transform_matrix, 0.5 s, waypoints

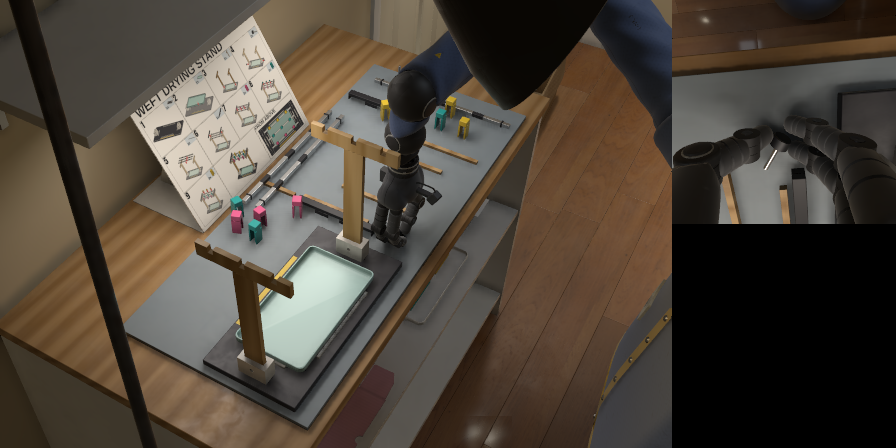R 638 -279 32, -1 -1 -100, 26 97 -1, 13, tips 0 -24 177, 15 9 177, -15 15 178. Base. Camera 248 908 1318, 29 -64 -71, -91 -41 0
matrix: -0.967 0.257 -0.005 0.638 0.257 0.966 -0.014 -0.279 0.002 -0.014 -1.000 0.032; gripper: 0.013; thumb: 0.000 -0.024 0.177; index: 0.015 0.009 0.177; middle: -0.015 0.015 0.178
base: 0.000 0.000 0.000

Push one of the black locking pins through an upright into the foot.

matrix: -0.965 0.261 -0.001 0.638 0.261 0.965 -0.004 -0.278 0.000 -0.004 -1.000 0.045; gripper: 0.000; thumb: 0.000 -0.012 0.174; index: 0.015 0.006 0.176; middle: -0.015 0.008 0.176
